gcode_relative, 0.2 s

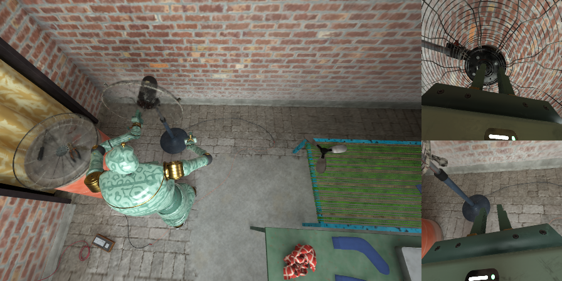R 521 -307 732, 74 3 -67, 5 -100 1, 24. L 664 78 1045, 99 -7 -7, 8 7 99, 26. Base. Camera -274 -460 2359, 40 -2 -91, -14 -99 -4

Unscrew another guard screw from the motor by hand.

T2 G91 G1 X16.2 Y-10.5 Z-32.1 A5.1 B-4.5 C-5.1 S26.4
